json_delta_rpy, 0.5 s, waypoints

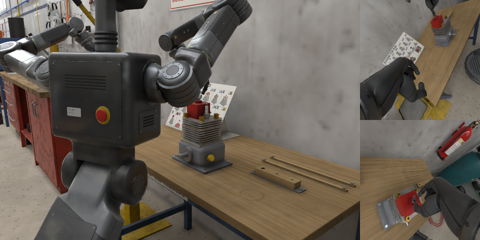R 411 -119 1052, 0 -1 -100, 18 -98 1, 14, tips 15 26 124, 15 67 125, 7 43 73, -10 41 64, -21 39 59. L 412 363 1113, 0 0 -100, -50 87 0, 12, tips 17 -28 106, 17 -67 108, 6 -43 74, -10 -40 66, -21 -39 59. Base. Camera -688 -572 1233, 87 42 -24, 43 -90 -1

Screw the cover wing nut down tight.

{"right": {"position": {"x": -0.9, "y": -1.1, "z": 0.3}, "rotation": {"roll": 0.3, "pitch": 0.1, "yaw": 64.9}, "grip": 0.15, "thumb": {"thumb_x": 0.1, "thumb_y": -0.2, "thumb_z": 0.0}, "index": {"index_x": -0.9, "index_y": -0.2, "index_z": 0.0}, "middle": {"middle_x": 0.0, "middle_y": 0.2, "middle_z": 0.4}, "ring": {"ring_x": 0.0, "ring_y": -0.4, "ring_z": 1.6}, "little": {"little_x": 0.3, "little_y": 0.3, "little_z": 0.6}}, "left": {"position": {"x": 0.4, "y": -0.5, "z": -0.1}, "rotation": {"roll": 0.1, "pitch": 0.0, "yaw": 0.0}, "thumb": {"thumb_x": -0.1, "thumb_y": 0.0, "thumb_z": 0.0}, "index": {"index_x": 0.3, "index_y": 0.7, "index_z": -0.1}, "middle": {"middle_x": 0.0, "middle_y": -0.4, "middle_z": -0.3}, "ring": {"ring_x": -0.1, "ring_y": -0.5, "ring_z": -0.7}, "little": {"little_x": 0.0, "little_y": -0.4, "little_z": -0.3}}}
